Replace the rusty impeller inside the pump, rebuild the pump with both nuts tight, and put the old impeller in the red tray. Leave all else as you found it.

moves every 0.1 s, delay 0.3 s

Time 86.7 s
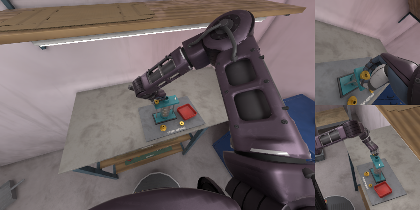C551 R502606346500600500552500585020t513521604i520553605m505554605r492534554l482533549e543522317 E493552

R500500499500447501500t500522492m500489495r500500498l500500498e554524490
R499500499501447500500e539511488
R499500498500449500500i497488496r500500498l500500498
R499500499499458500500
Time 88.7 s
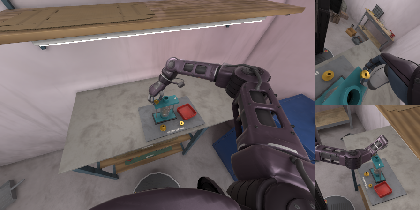C551 R502606346500600500411500454019t513523604i520554605m505554605r491535547l482535543e571551317 E493552

R500500499500547500500t500495500i500506500m500506500r500500501l500499500e525476487
R499500498500544500500t499495500m500506500l500498502e512465491
R498499498500540500500t499498500m500504500r500499505l501497503
R498498498500535500500m500501500r500499504l501499505e497468496
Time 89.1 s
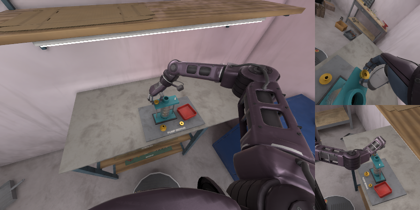C551 R502607346501600500402501481024t514521604i521557606m505557606r491535547l482535543e576549315 E493552

R498499498500533500500l501500503e497484498
R499500498500533500500i499499500m500499500r500500502l500500502
R499500499500539500500l500500501
R499499500501547501500r500500502l500500501
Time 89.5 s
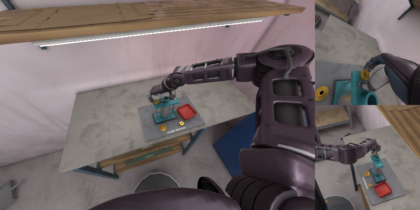C551 R502606346501600500408501538032t513517604i520562605m505562606r491534551l482533546e578534312 E493552

R498498501502553501500l500500501e482512511
R497499500501554500500r500500502l500500501e469501514
R497500499500555500500l500500501e452483514
R498500499500554500500l501500501e440467509
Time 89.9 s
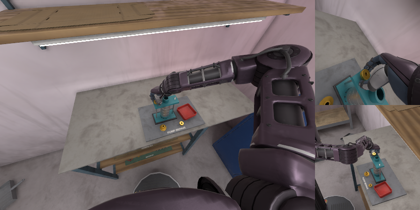C551 R502606345501600499442501581031t513517604i520561605m505561605r491534553l482533548e577536313 E493552

R500499500501555499500e433462503
R500499499500554499500e433467497
R500498499500538499500e453478495
R500498499500517499500
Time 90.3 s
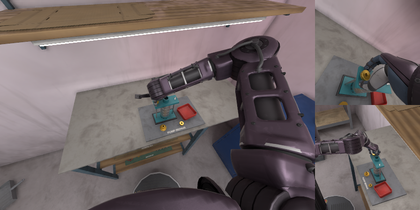C551 R502606345499600499515501599031t513517604i519561605m505561605r491534555l482533550e559531318 E493552

hold
hold
hold
hold
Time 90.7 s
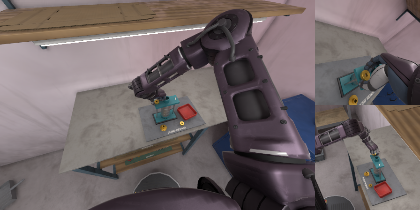C551 R503606346500600500563500578031t513517604i519561605m505561605r491534555l482533550e541522317 E493552

Rt500504500i500495500m500494500
R498499499500499500500
Ri500495500m500494500
Rt500504501i500495500m500494500
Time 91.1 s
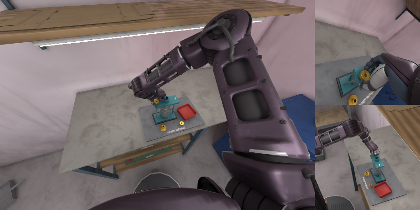C551 R502606346500600500563500577031t513517604i519561605m505561605r491534555l482533550e540522317 E493552

R499499499501499500500t500499500i500494499m500499499
R499499499501496500500t500507498i500496499m500496498
R499500499500478500500t501517495i499493498m499492496r500500498l500500498
R499500499500458500500e528492496
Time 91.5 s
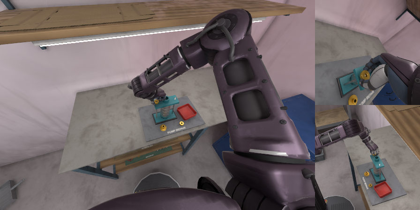C551 R502606346500600500563500578023t513520605i520556606m505555606r491534555l482533550e540522317 E493552

R500499498500448500500i499494498r500500498l501500498e546502497
R499499498499446500500t501518495i499492498m500491497r500500498l501500498e562523499
R499500499499446500500t501519494i499490497m500489496r500500498e567534496
R500499499500446500500t501520493i498489496r500500498l500500498e556524490
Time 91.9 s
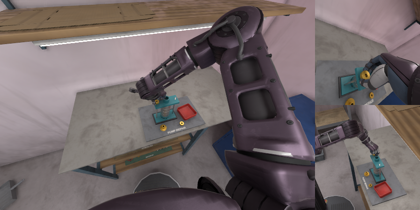C551 R502606346500600500537500593020t513522604i520554605m505554605r491534554l482533548e546520316 E493552

R500500499500447500500t501522492i498489496m500489495r500500498l500500498e540511488
R499501498500449500500t500522492i498488496m500488495r500500498
R500500498500458501500r500500498l500501498
R500499499500469501500r500501498e494483497
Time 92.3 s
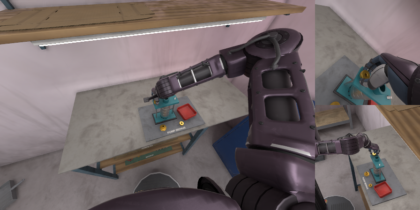C551 R502606345501600499460501592019t514523604i520554605m504554605r492534551l483533546e570529314 E493552

R499499500500475500500e500499500
R499500500500476500500e511523502
R499500500500472500500t499522492r500501499l500501499e520545502
R500500500500464500500e515554503
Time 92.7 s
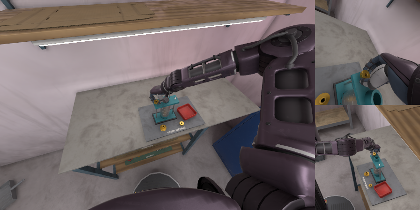C551 R502606345500600500415500553019t514523604i520554605m504554605r492534549l482534544e574526312 E493552

R500500500500457500500
R500500500500451500500
R499500500500451500500
R499500499500467500500
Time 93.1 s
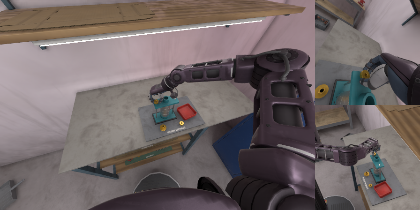C551 R502606346500600500401501515019t514523604i520554605m504554605r492535548l482535543e579540313 E493552

hold
R499499499501497499500
hold
R499500500t498517495i498491497m500491497
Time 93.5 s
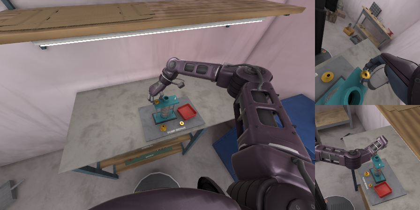C551 R502606345499600499410499456019t514523604i520554605m504554605r492536548l482535543e572551317 E493552

Rt499506499i499497499m500497499
R499500500500504500500t500499500i500501500m500501500
R499500500500522499500t500497500i500503500m500503500e516491494
R500500500501541499500t500496500i500505500m500505500
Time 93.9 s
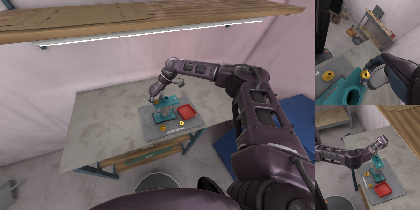C551 R502606346500600500412500453019t514523604i520554605m504554606r492536548l482535543e571551317 E493552

R500499499501547500500t499495500i500506500m500506500r500500501l500500502e525475487
R499499498501544501500t499498500m501504500r500498505l500499503e512467491
R498499498500539501500i500502500l501498505
R497499498500534501500i500499499r500499503l500499503e488456497
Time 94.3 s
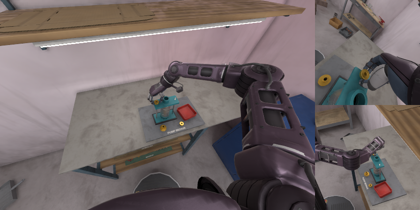C551 R502607346501600500401501490027t514519604i520559606m504558606r492536548l482535543e576548315 E493552

R498499498499529500500r500500502l500500502
R499499498499527500500i500499500r500500502l500500501
R499500498500531500500l500500501
R500500500500541500500r500500502l500500501
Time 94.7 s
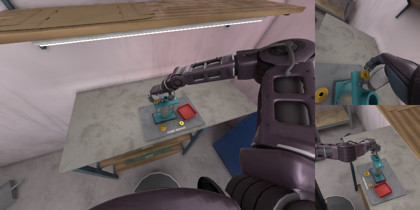C551 R502606346501600501409500542031t513517604i520561605m505561606r492534552l482533547e577532312 E493552

R499499501501549500500l500500501e491516509
R498499501501553500500l501499502
R497499500501554500500e466504514
R497500499501554500500e452488512
